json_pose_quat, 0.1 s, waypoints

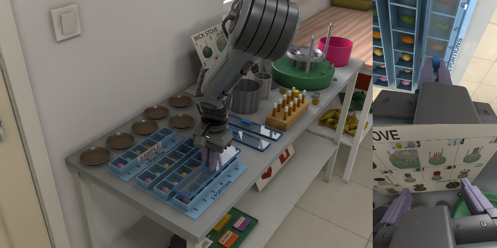R 349 -277 255, 48 -7 -87, 8 -99 12, 94. L 98 367 75, 5 1 -100, -100 1 -5, 12. Base. Camera -356 1075 739, 51 -67 -53, -80 -60 0
{"right": {"position": [0.349, -0.277, 0.255], "rotation": [0.051, 0.967, 0.053, 0.246], "gripper": 0.094}, "left": {"position": [0.098, 0.367, 0.075], "rotation": [0.021, -0.705, 0.709, -0.013], "gripper": 0.012}, "base": [0.000, 0.000, 0.000]}

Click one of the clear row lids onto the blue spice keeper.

{"right": {"position": [0.350, -0.277, 0.257], "rotation": [0.053, 0.967, 0.055, 0.244]}, "left": {"position": [0.098, 0.367, 0.059], "rotation": [0.040, -0.704, 0.709, -0.027], "gripper": 0.000}}
